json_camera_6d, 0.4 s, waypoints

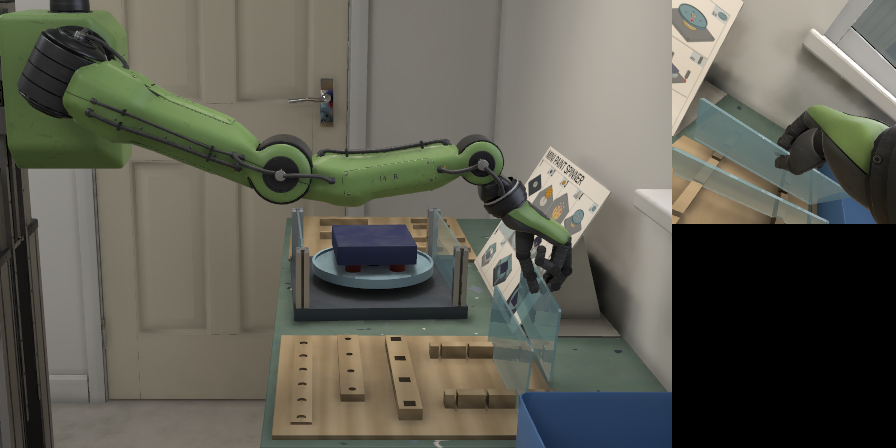R 309 92 1419, -1 97 26, 100 2 -3, 0, tips 15 40 125, 24 55 125, 7 55 126, -10 42 56. Base. Camera 627, 1 -96 -27
{"arm": {"position": [0.309, 0.092, 1.419], "rotation": [0.035, -0.261, 0.965, 0.999, 0.021, -0.031], "gripper": 0.000, "thumb": [0.015, 0.040, 0.125], "index": [0.024, 0.055, 0.125], "middle": [0.007, 0.055, 0.126], "ring": [-0.010, 0.042, 0.056]}, "base": [0.000, 0.000, 0.000]}

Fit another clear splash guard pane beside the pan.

{"arm": {"position": [0.311, 0.006, 1.395], "rotation": [0.035, -0.261, 0.965, 0.999, 0.022, -0.031], "gripper": 0.000, "thumb": [0.016, 0.053, 0.120], "index": [0.023, 0.050, 0.124], "middle": [0.006, 0.048, 0.123], "ring": [-0.010, 0.042, 0.056]}, "base": [0.000, 0.000, 0.000]}
